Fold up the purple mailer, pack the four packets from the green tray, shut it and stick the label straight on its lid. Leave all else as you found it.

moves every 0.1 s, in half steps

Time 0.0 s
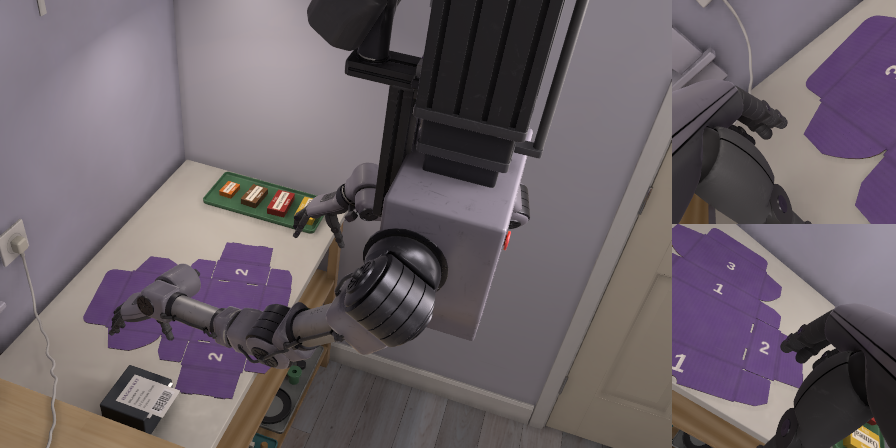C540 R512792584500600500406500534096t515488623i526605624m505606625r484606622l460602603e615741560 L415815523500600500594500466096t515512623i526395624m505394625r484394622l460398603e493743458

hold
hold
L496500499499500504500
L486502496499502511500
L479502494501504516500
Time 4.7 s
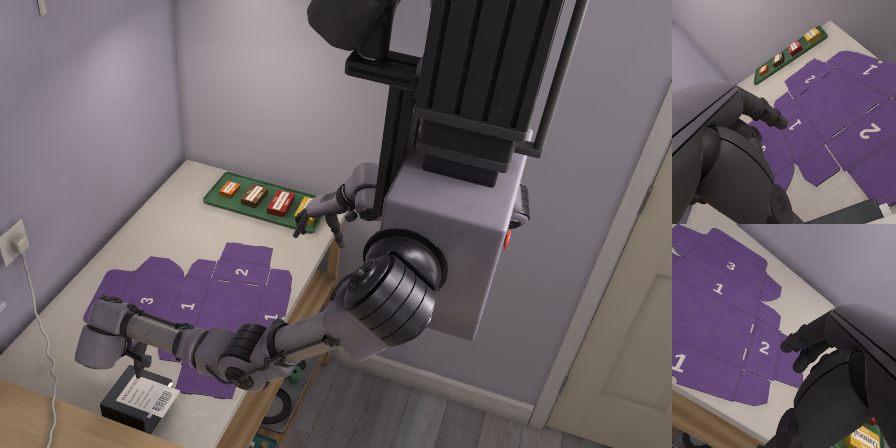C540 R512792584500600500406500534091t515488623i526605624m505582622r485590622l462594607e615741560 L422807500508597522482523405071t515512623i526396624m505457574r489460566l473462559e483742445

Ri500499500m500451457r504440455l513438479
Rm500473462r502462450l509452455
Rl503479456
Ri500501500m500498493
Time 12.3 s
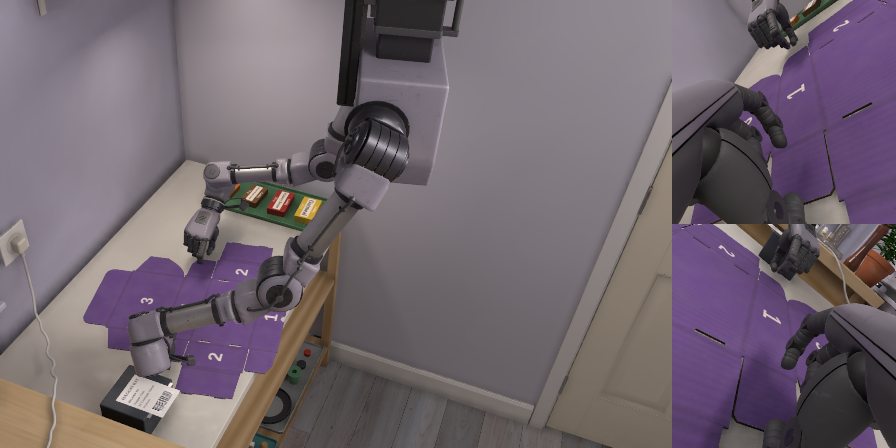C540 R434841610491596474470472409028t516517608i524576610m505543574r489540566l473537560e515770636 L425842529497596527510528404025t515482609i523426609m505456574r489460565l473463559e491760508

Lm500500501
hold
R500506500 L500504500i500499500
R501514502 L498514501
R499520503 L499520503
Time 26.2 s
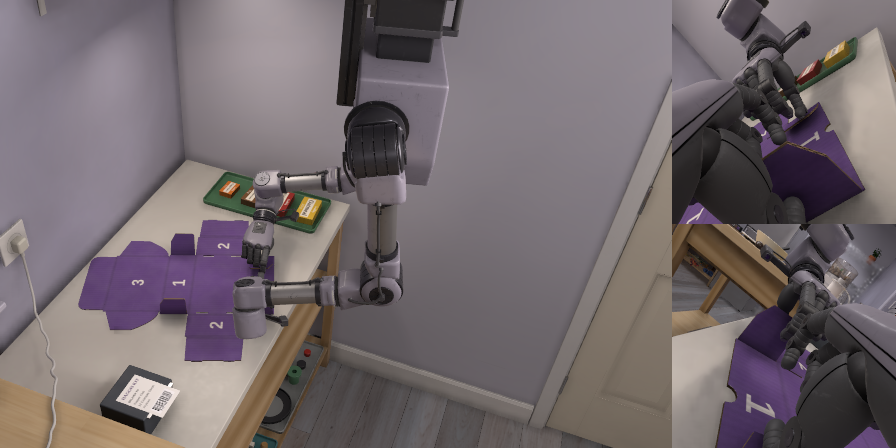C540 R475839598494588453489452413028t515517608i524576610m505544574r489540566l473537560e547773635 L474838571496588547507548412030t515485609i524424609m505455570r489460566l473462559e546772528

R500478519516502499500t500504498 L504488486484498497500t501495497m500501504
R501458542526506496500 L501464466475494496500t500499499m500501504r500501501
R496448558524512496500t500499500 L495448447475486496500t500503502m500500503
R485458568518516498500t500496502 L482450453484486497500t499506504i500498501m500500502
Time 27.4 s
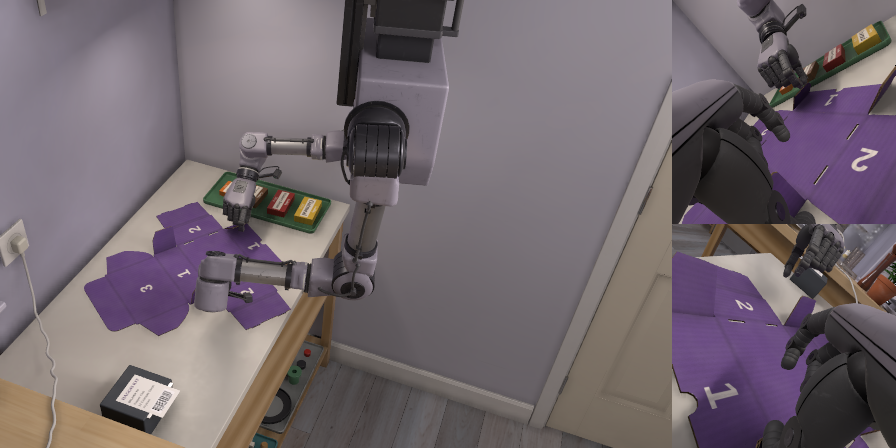C540 R457835639494596473479473406029t515515609i524576610m505544575r489540566l473537560e536769661 L452827572497592539507539408042t515493620i524414621m505456574r489460566l473462559e529773532

R466540549 L449554543504504501500
R473532539 L460542532
R486516520t500501500 L480522515
hold
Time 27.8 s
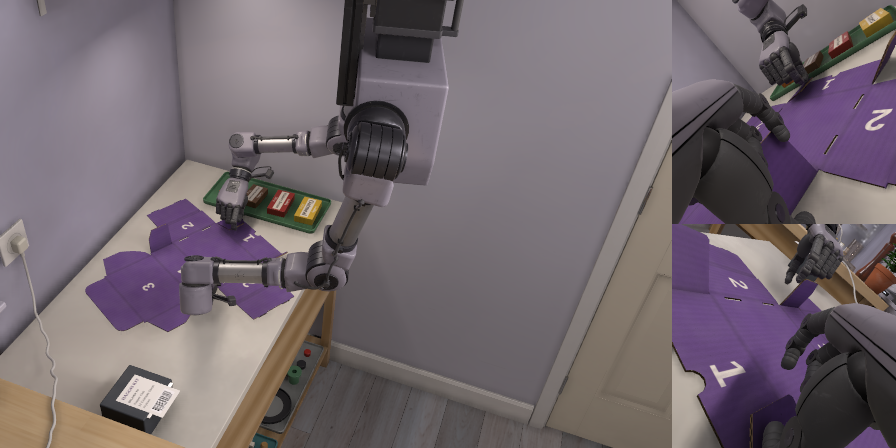C540 R451841647494596473479472406030t515515609i524576610m505544575r489540566l473537560e526767664 L444835579498591541505541409043t515493620i524414621m505456574r489460566l473462559e516771535

hold
hold
hold
L500478494t500497495i500504495
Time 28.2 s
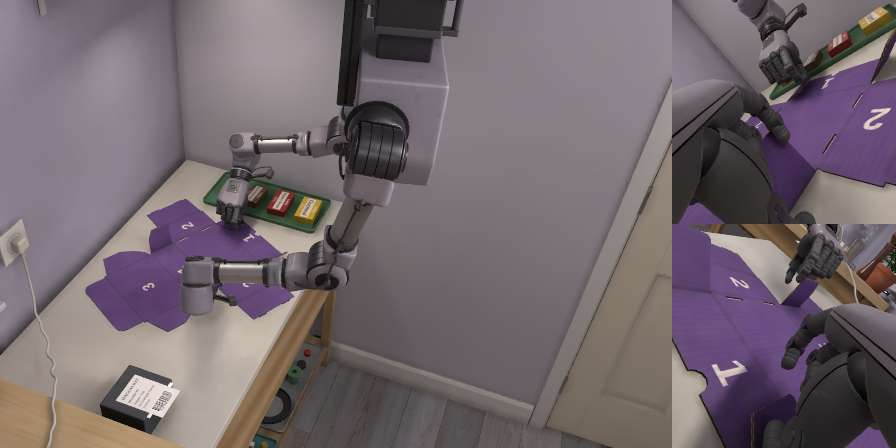C540 R452841647494596473479473406029t515516609i524576610m505544575r489540566l473537560e526768664 L444835578498591541505541409042t515493620i524414621m505456574r489460566l473462559e517771535

L500460487501498496500t500493491i499507491
Rt501501500 L493464492502492482500t500491489i499509489
L486482503505488471500t500490493i499509493
L480494509506484466500t500493498i500502499
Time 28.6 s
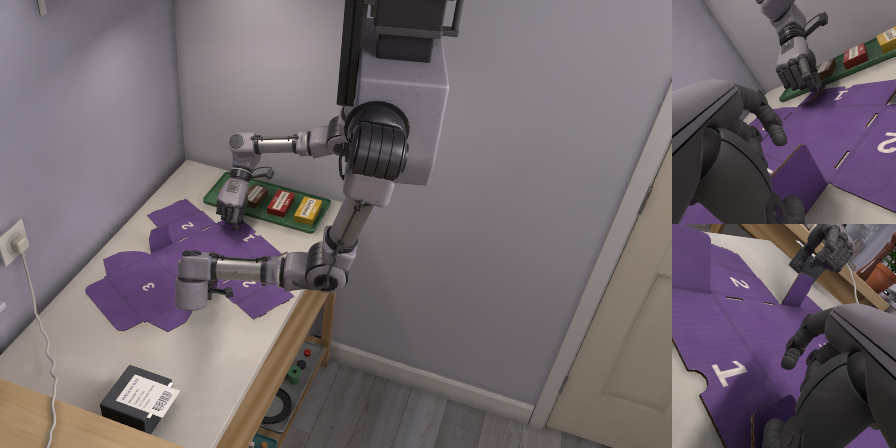C540 R452841647494596473479473406028t516517609i524576610m505544575r489540566l473537560e526768664 L442829578508590543516541410026t515482609i523426610m505456574r489460566l473462559e516771534

L479500511507482464500t501492498i500507498m500500499r500500498l500500499
L480506511507482464500t500499500i500502500m500500501r500500499l500500501
L481506513506484466500t500497499i500505499m500500501l500500501
L485514513504486469500t500495500i500504500m500500501r500500501
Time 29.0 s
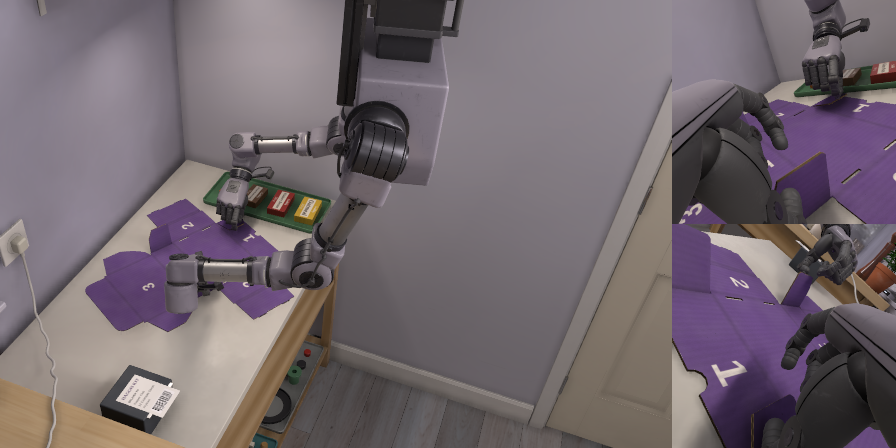C540 R452841647494596473479473406028t516517609i524576610m505544575r489540566l473537560e526768664 L439829580525584548537538415019t516477608i523430609m505457575r489460565l473462560e508769534

Rt499500500 L491520516504488473500t500492500i500505500
L500528513503492484500t500498500i500505500m500500499l500500499
L505530509t499500500i500504500
L508528506t500501500i500503500
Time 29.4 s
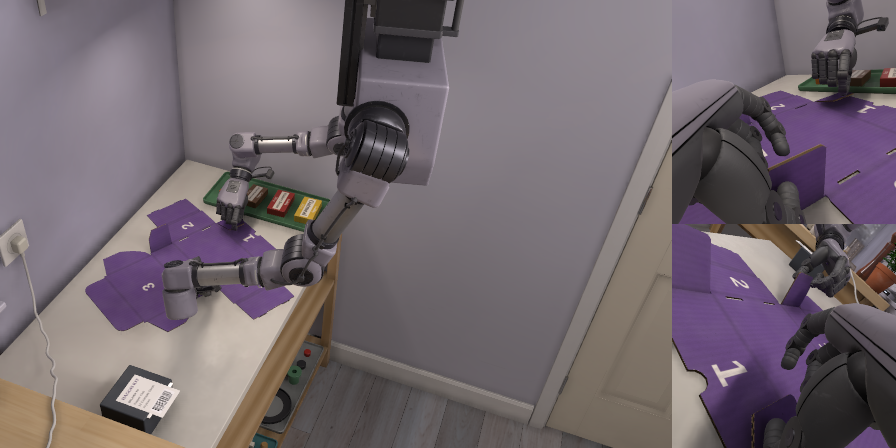C540 R452841647494596473479473406028t515517608i524576610m505544575r489540566l473537560e526768664 L439835583531580551544535418012t515473608i522436609m505456574r489460566l473462559e503767534

L506522504t500498500
L503514503t501499500i500501500
Lt501495498i500506498m500500498r500500498l500500499
Rt501500499 Lt500499500i500500501m500500501r500501500l500500501
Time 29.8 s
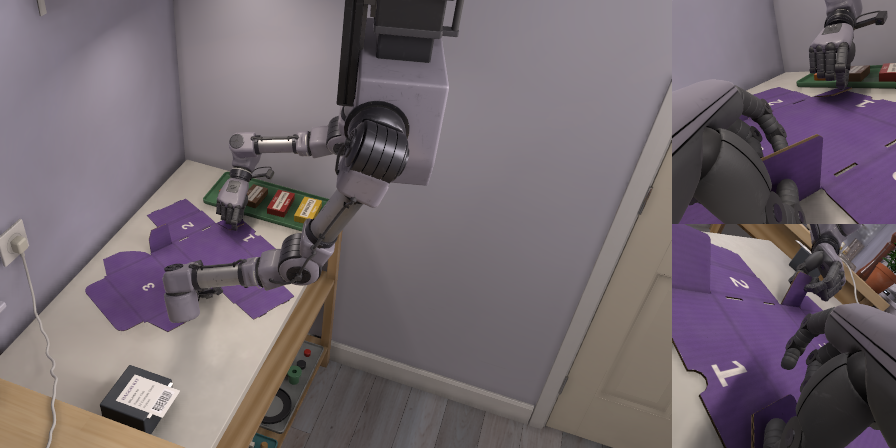C540 R452841647494596473479473406028t515517608i524576610m505544575r489540566l473537560e526768664 L440838583530580551544535418009t516471608i522438609m505456574r489460566l473462559e501766534

Lt500499500i500501500m500500501l500500501
R500498500 L502500499i500497501r500500501
R496492495t500499500 L503500491
R492486490498500501500 L506500479
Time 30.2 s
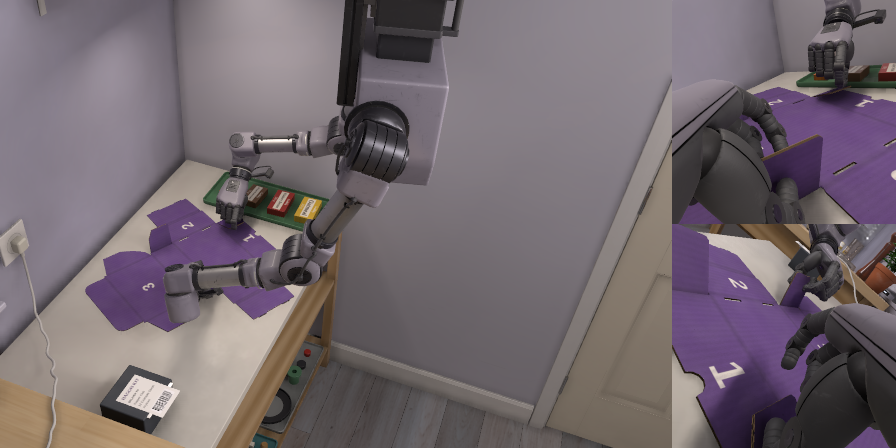C540 R451840647494596473479473406028t516517608i524576610m505544575r489540566l473537560e526768664 L440837582530581551544535418008t516470608i522437610m505456574r489460566l473462560e502767534

R491482486 L508502472
R489482485498498501500t500500501 L509502472498502501500
R487484485497498499500t500501500 L508502468
R482484483496498501500 L506500462
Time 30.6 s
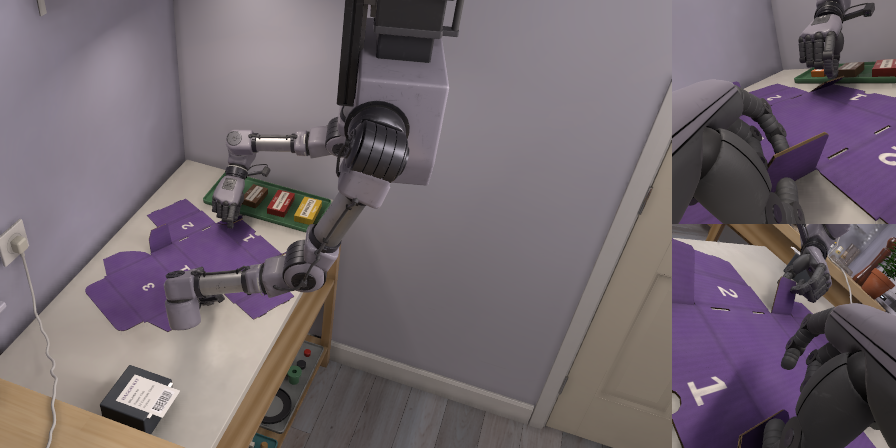C540 R448836644494596472480471406028t516517608i524576610m505544575r489540566l473537560e526768663 L442838576530581550543535417008t516470608i522437610m505456575r489460566l473462560e504768531

R481490481496498501500 L504500456496502501500
R487496479 L502500457495504504500
R498500475496498499500t500500501 L495500460494506506500
R511500471 L489500461490506508500
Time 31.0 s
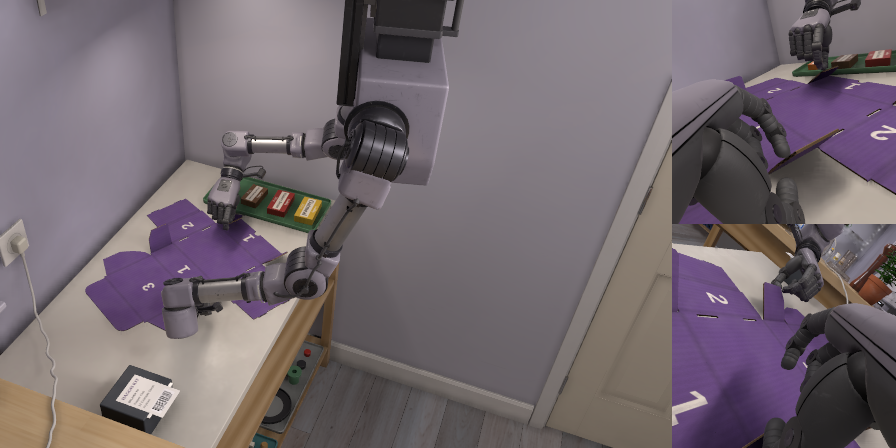C540 R447835639494595469481468407028t516517608i524576610m505544575r489540566l473537560e523768660 L441838567529584546540533414008t516470608i522437610m505456575r489460566l473462560e505768526

R523502469496498501500 L485498469489508510500
R530500469496496501500 L485498475489510510500
R534500470 L480498479487510511500
R531500473498498501500 L479500482489508510500
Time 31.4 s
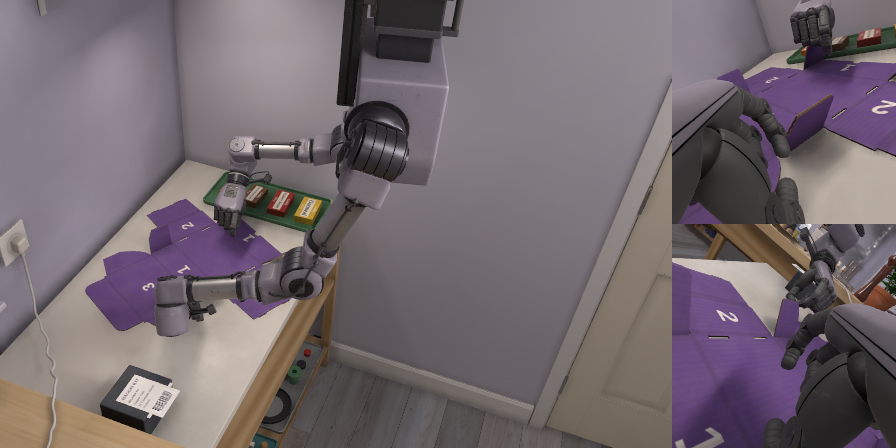C540 R453835632494594467483467407028t516517609i524576610m505544575r489540566l473537560e529770657 L437838562525590537532528409008t516470608i522437610m505456575r489460566l473462560e503767525

R521500482 L486498490492506509500
L497500497
hold
hold
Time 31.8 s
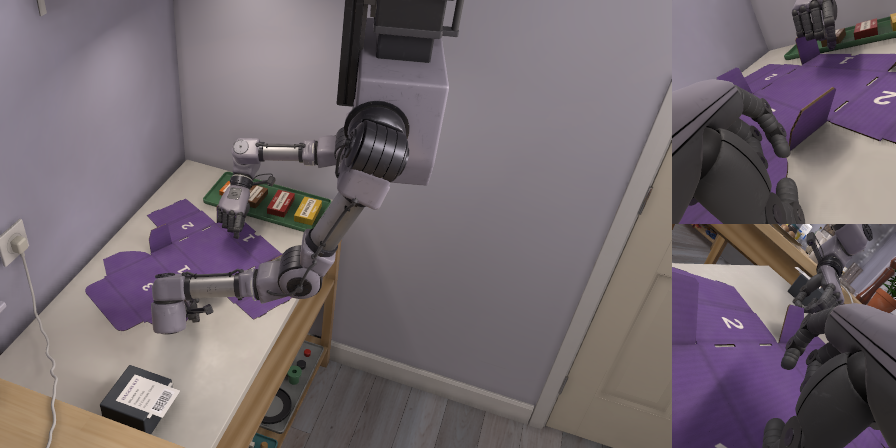C540 R454835631494594467483466407028t516517609i524576610m505544575r489540566l473537560e532771656 L436838561523591534529527408008t516470608i522437610m505456575r489460566l473462560e502767525

hold
hold
hold
Rt500499501i500502503
Rt500495508i500508510m500501513r500499506l500500501
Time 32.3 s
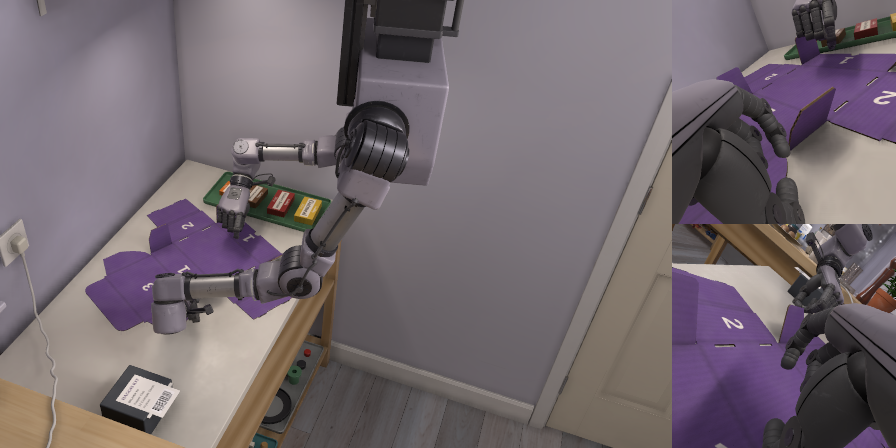C540 R454835631494594467483466407028t515517609i524576610m505544575r489540566l473537560e532770656 L436838561523591534529527408008t516470608i522437610m505456575r489460566l473462560e502767525

Rt500485514i501519515m500512534r501500526l501497516
Rt500475513i502524511m500543547r499526550l498513540
Rt500478506i502519503m500554535r495563548l491547546
Ri501509499m500544515r495564527l486567524
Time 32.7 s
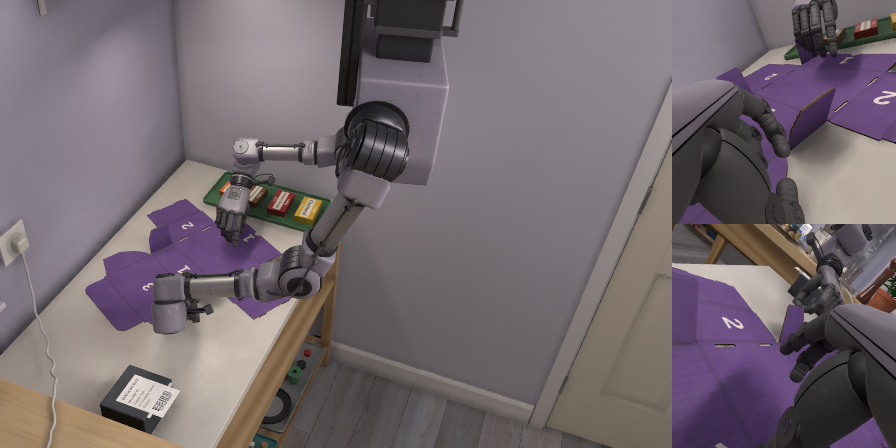C540 R454835631494594467483466407090t515491624i526603625m505589625r486580623l468565609e532770656 L436838561523591534529527408008t516470608i522437610m505456575r489460566l473462560e502767525

Rt500495499m500526502r497535506l489550502
Rm500512500r499515498l495523493
Rt500498500
hold
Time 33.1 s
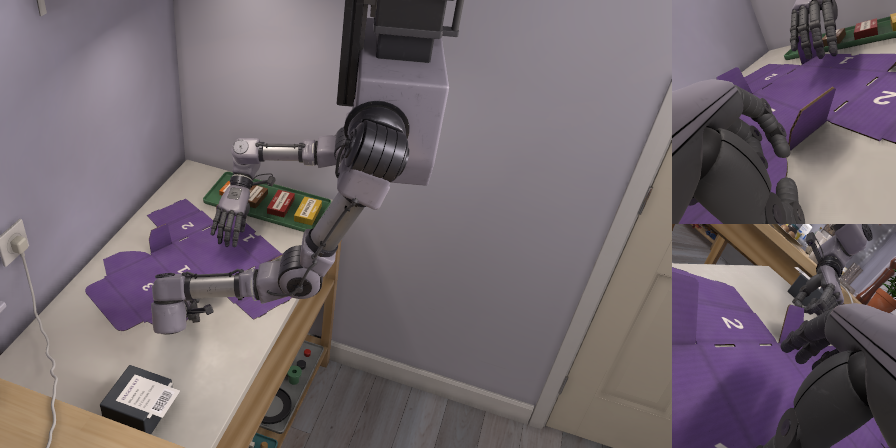C540 R454835631494594467483466407096t515488623i526605624m505606626r484605622l460602603e532770656 L436838561523591534529527408008t516470608i522437610m505456575r489460566l473462560e502767525

Rt500501500i500499501r500501499
R494476515508488510500t500504501i499491501m500497499r500496500l501498501 L492488488500500506500t499504500i500497500
R483440537521472525500t500507502i499488502m500493500r501493500l501495503 L478468472498502520500t500507500i501493500
R475426559528458533500t500510501i499487500m500490500r501490500l502493503 L468456460496502527500t500509501i501490500
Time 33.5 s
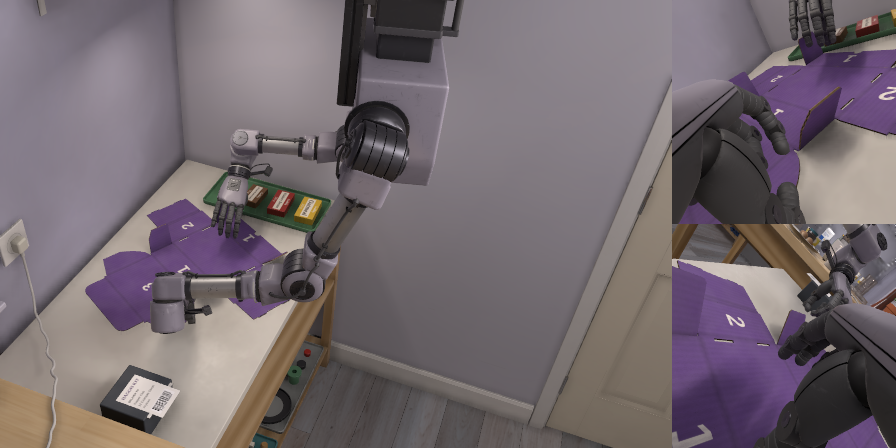C540 R452828636487596475499474403091t515492624i525595626m505601625r484601622l461599605e532770658 L433834557515593533526528408015t516475608i523432610m505456575r489460566l473462560e503768523

R474436572528450533500t500511501i499490500m500489501r501490500l501494503 L464458457496502527500t500509500i501490500
R472460579520444529500t500509500i499490500m500489500r501489500l501494503 L466468456498500524500t500507500
R470480580511438526500i499490500m500489500r501490500l501494503 L470474460498500520500
R466498575503434522500t500503499i499489500m500489500r501489500l502492502 L470476462498502518500
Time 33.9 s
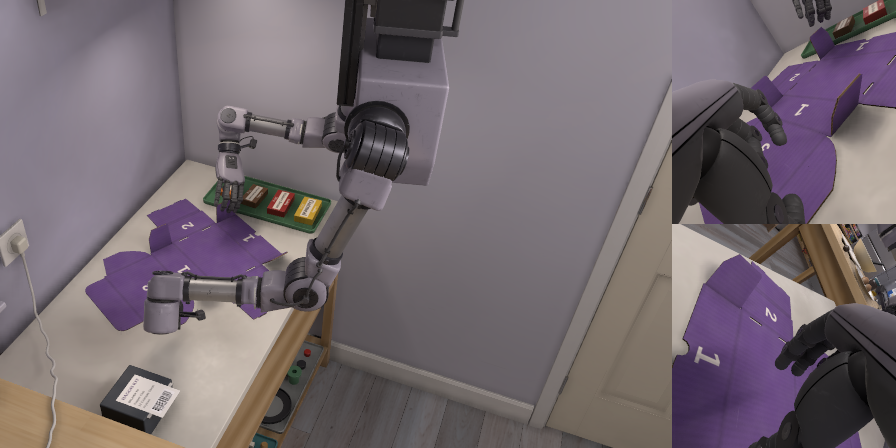C540 R446820653476595478542490410066t515503625i524582626m505587625r486587622l463590609e523766666 L426827548501595531521530407027t516483608i524424610m505456575r489460566l473462560e505768517

R462512563496436520500t500506500i499489500m500489500r501489500l502491501 L472478467497502516500
R470514542492452515500t500509500i499489500m500489500r501489500l502492500 L481484475498500513500
R487508517496478506500t500509500i499494500m500489500r501489500l502492499
R501504504500494500500t500509500i499495500m500489500r501489500l502492499
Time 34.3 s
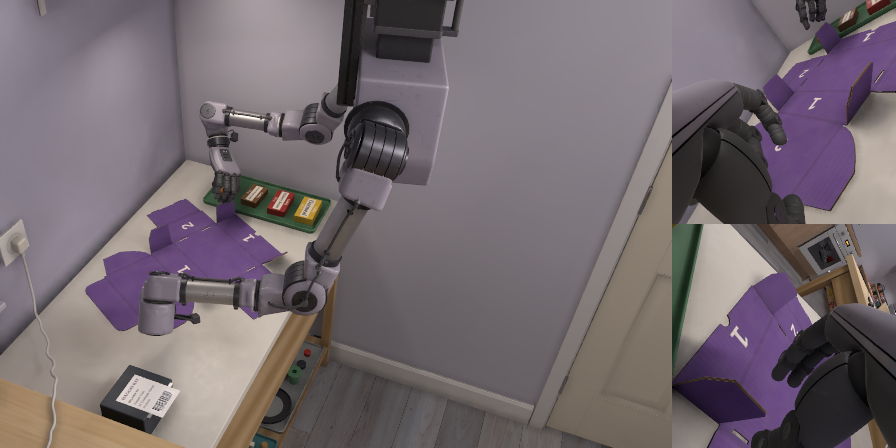C540 R441822660475592468566492425044t515512625i523570626m505573626r487573622l465578609e508761667 L422824544493595530519531407028t516483608i524424610m505456575r489460566l473462560e505767513

R501502497t500509500i500497500m500494500r500495500l502491500
Rt500510500m500496500r500496500l501495500 L498500501
Rt500504499i500498499l501495500
Rt500511498i499493499m500496499
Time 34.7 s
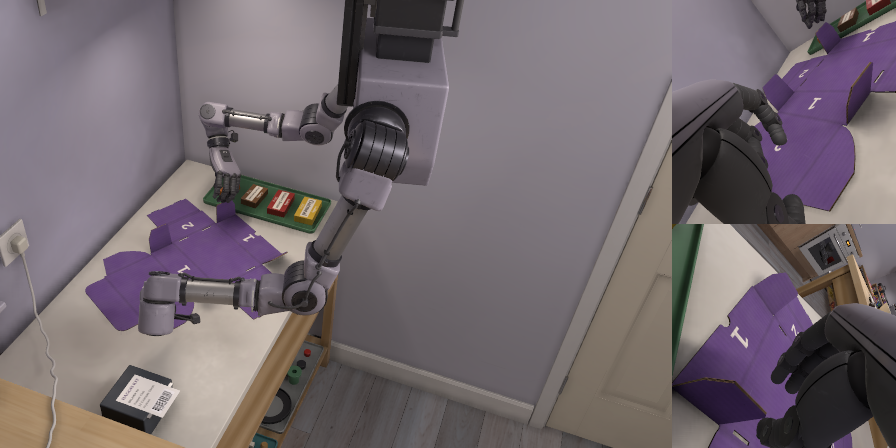C540 R441822659475592469566492425030t515522624i522567625m505567626r487568622l467570609e508761666 L422824544494595530519531407028t516483608i524424610m505456575r489460566l473462560e504767514

R500504500t500502500i500499500m500500499l500499500
R500520500t500501500m500500499l500499500
R502538499t500500501i500504500m500501500
R501548497i500502500
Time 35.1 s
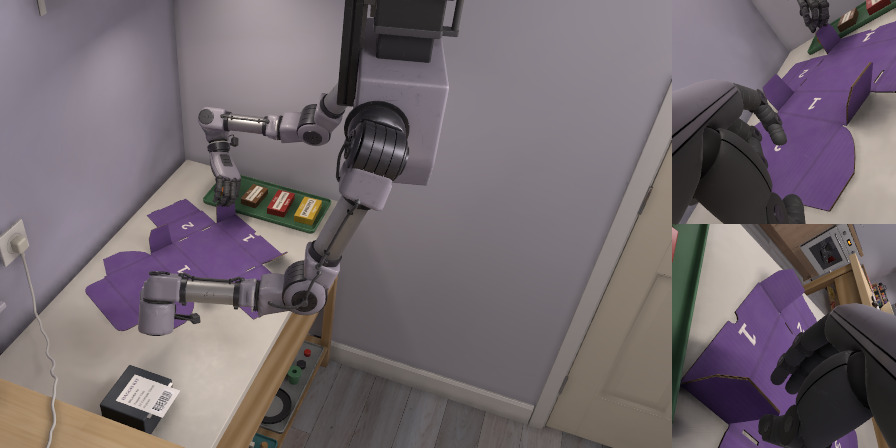C540 R441827659475592469566492425027t515525625i522567625m505567625r487568622l467569609e506761665 L422824544494595530519531407028t516483608i524424610m505456575r489460566l473462560e504767514

R502548499
R500532500
hold
hold
Rt500503499i500499500m500499500r500498500l500498500
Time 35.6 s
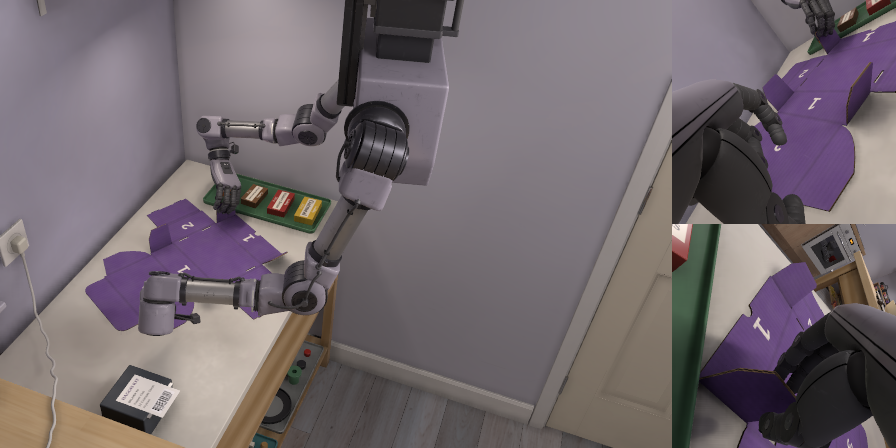C540 R441833659475592469566492425026t515526625i522567625m505567625r487568622l467569609e503760663 L422824544494595530519531407028t516483608i524424610m505456575r489460566l473462560e504767514

Rt500506499i500495500m500496500r501494500l501495500
hold
Ri500495500m500496500r501494500l501495500
Rt499502500i500495500m500496500r501494500l501495500
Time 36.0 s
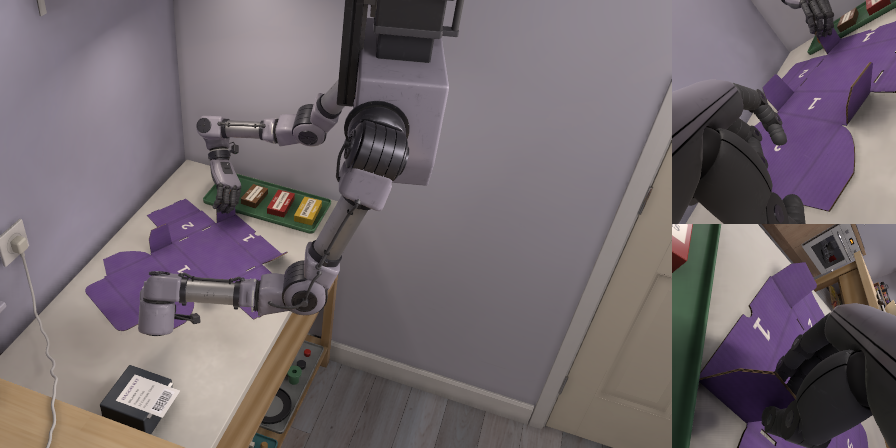C540 R441833659475592469566492425016t516532624i522563625m505563625r488561622l468564609e503760663 L422824544494595530519531407028t516483608i524424610m505456575r489460566l473462560e504767514

Rt499502500i500495500m500496500r501494500l501495500
Rt500503500i500495500m500496500r501494500l501495500
Rt500503500i500495500m500496500r501494499l501495500
Rt500503500i500495500m500496500r500495499l501495500
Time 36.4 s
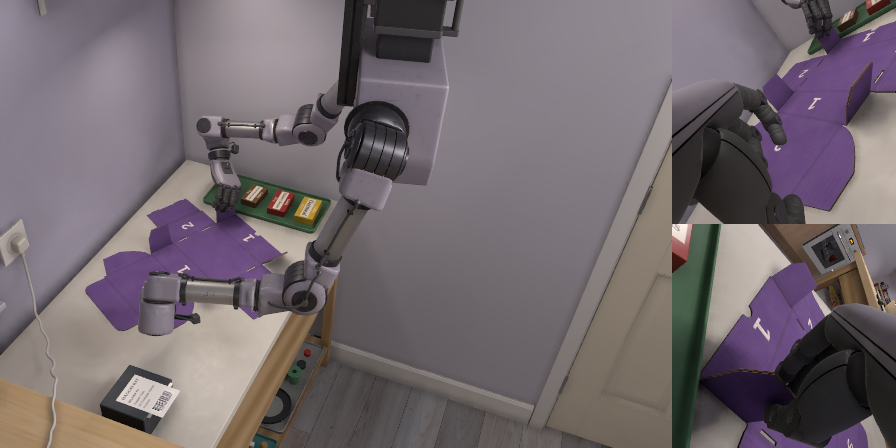C540 R441833659475592469566492425008t515534624i521557625m505558625r489554622l470557609e503760663 L422824544494595530519531407028t516483608i524424610m505456575r489460566l473462560e504767514

Rt500503500i499495500m500496500l501495500
Rt500504500i500495499m500495500
Rt500499500m500495500r500501500
Rt501504499i500497499m500500499r500499500l501497500
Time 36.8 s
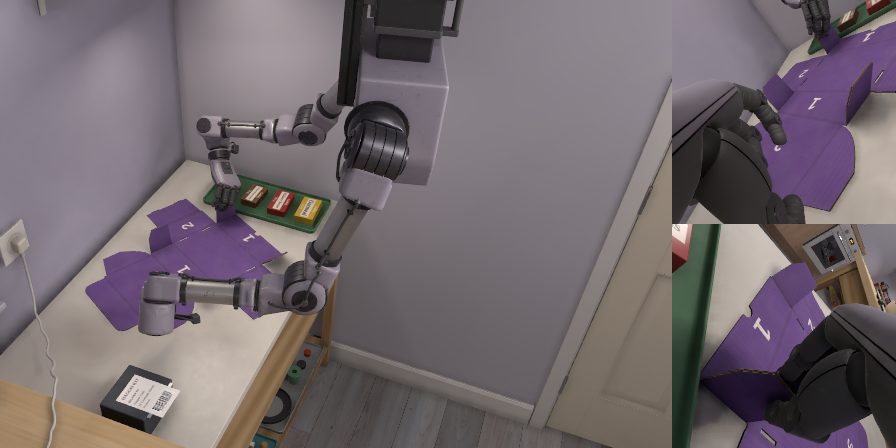C540 R441833659475592469566492425001t515536624i521551625m505552625r489552622l471553609e503760663 L422824544494595530519531407028t516483608i524424610m505456575r489460566l473462560e504767514

Rt502516494i499492497m500498498r500498499l501497500
Rt503526489i499488495m500496497r500497499
Rt502520492i499489495m500496498
R501500497t502521491i499487494m500496498r500497499
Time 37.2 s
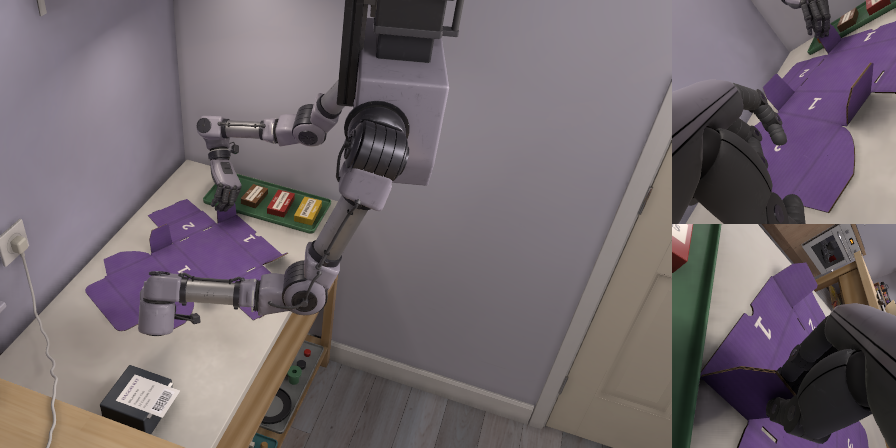C540 R442833659475592469566492425000t515539623i521551625m505553624r489552622l471550609e503760663 L422824544494595530519531407028t516483608i524424610m505456575r489460566l473462560e504767514

R502500489r500496498
R506500479499500498500
R508500472497502499500
R508500472497502499500
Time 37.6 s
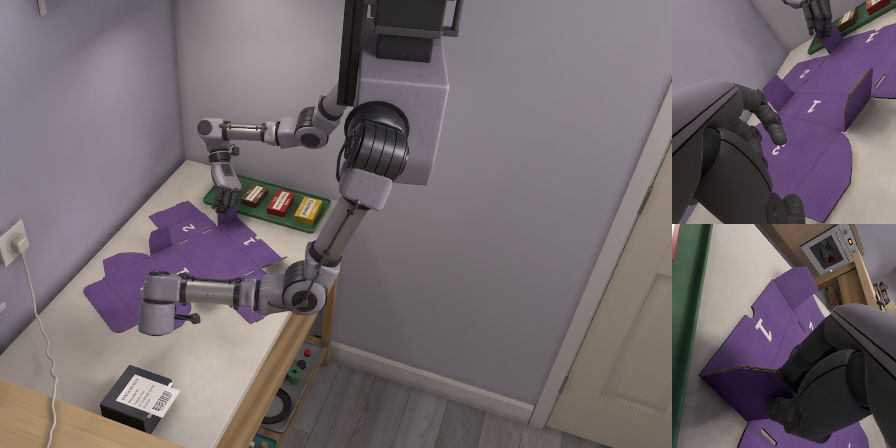C540 R442833656476592468566491425000t515539623i521551625m505552624r489551621l471550609e505762662 L422824544494595530519531407028t516483608i524424610m505456575r489460566l473462560e504767514

R509500470497502497500
R509500465
R513500462497502497500
R518500460499504496500
